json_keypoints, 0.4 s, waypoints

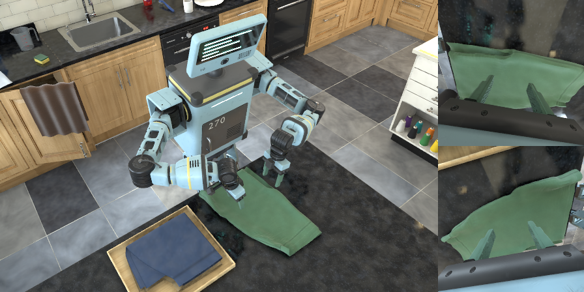R 431 -206 1056, -1 19 -98, -100 1 1, 70. L 433 -14 1055, 0 -19 -98, 100 -2 0, 70. Base. Camera 1156 -758 2229, -60 40 -69, 59 81 -4
{"right": {"points": [431.7, -228.7, 1173.5, 475.8, -206.8, 1055.2, 386.1, -206.0, 1056.0]}, "left": {"points": [433.4, 8.6, 1172.6, 477.8, -15.5, 1054.8, 388.0, -13.4, 1054.8]}, "base": [0.0, 0.0, 0.000]}

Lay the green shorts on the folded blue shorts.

{"right": {"points": [434.1, -217.3, 1074.6, 478.2, -195.4, 956.3, 388.4, -194.7, 957.0]}, "left": {"points": [435.6, 22.0, 1073.9, 480.0, -2.1, 956.1, 390.2, 0.0, 956.1]}}
